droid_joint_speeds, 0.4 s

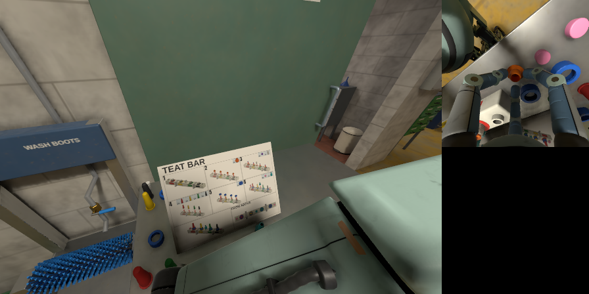R joints -60 -10 142 -15 43 45, 126 219 44, 0 -1 -100, 91 42 0, 30, tips 0 -23 147, 20 12 146, -20 11 147. Torso joints 127. Base. Camera 71 179 574, 77 -29 -56, -36 -93 0

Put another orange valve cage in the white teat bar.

[0.02, 0.07, 0.04, -0.03, -0.11, 0.02, 0.97, 0.000, 0.017, 0.000, -0.015, -0.011, 0.000, 0.020, -0.011, -0.001, 0.000, 0.000, 0.000, 0.000]
